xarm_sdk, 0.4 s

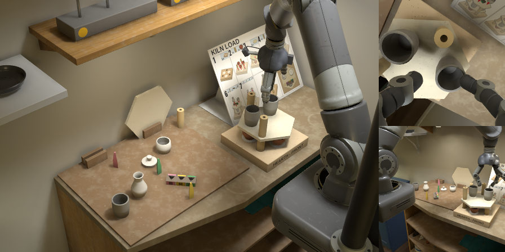R 531 -286 200, 2 0 -100, 48 -88 1, 50, tips 0 -38 176, 30 120 161, 0 35 178, -30 124 157. Base. Camera -350 921 1163, 58 -55 -60, -69 -73 1
arm.set_servo_cartesian([530.7, -286.4, 199.9, 179.3, -1.0, 28.4])
arm.set_gripper_position(280)
arm.move_thumb(0.0, -38.4, 175.7)
arm.move_index(30.3, 120.0, 161.2)
arm.move_middle(0.0, 35.0, 177.9)
arm.move_ring(-30.3, 124.1, 157.1)
base.move(0.0, 0.0, 0.0)

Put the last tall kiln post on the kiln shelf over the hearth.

arm.set_servo_cartesian([535.3, -188.5, 218.7, 178.7, -6.8, 25.3])
arm.set_gripper_position(221)
arm.move_thumb(0.0, -32.9, 175.2)
arm.move_index(30.3, 124.4, 157.8)
arm.move_middle(0.0, 28.4, 176.8)
arm.move_ring(-30.3, 123.0, 158.3)
base.move(-0.2, 0.0, 0.0)
